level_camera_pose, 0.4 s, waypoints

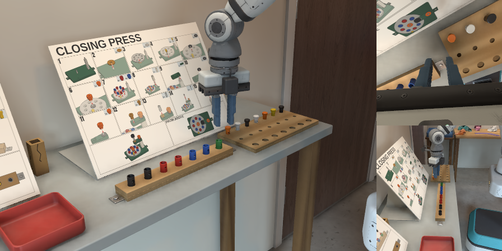R 73 365 921, -1 100 0, 95 1 32, 24. Camera 424, -1 38 93, 100 3 0
R518591480499600500595501532024

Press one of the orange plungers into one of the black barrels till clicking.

R521594490499600500600501498024
